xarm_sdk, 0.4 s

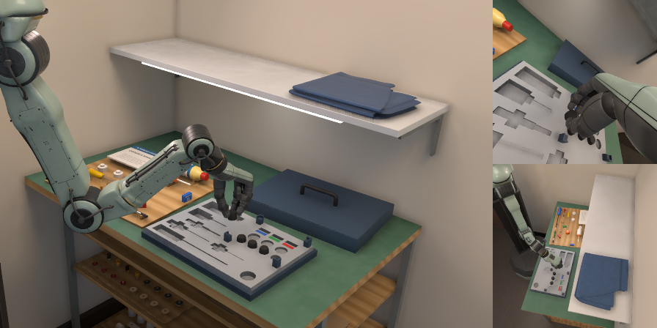R 591 67 906, 7 -6 -100, 79 61 1, 17, tips 20 37 148, 31 72 150, 8 73 150, -14 51 68. Base. Camera 467 -1253 1625, 11 91 -40, 99 -9 6
arm.set_servo_cartesian([590.8, 66.5, 906.2, 179.3, 5.2, 127.5])
arm.set_gripper_position(123)
arm.move_thumb(19.6, 36.9, 148.1)
arm.move_index(31.0, 72.2, 149.7)
arm.move_middle(8.2, 73.3, 149.8)
arm.move_ring(-13.8, 51.0, 68.1)
base.move(0.0, 0.0, 0.0)

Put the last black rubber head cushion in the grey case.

arm.set_servo_cartesian([660.6, -11.6, 905.9, 179.3, 7.1, 127.2])
arm.set_gripper_position(14)
arm.move_thumb(19.8, 44.9, 145.8)
arm.move_index(29.7, 68.5, 148.5)
arm.move_middle(8.0, 69.1, 147.9)
arm.move_ring(-13.8, 51.0, 68.0)
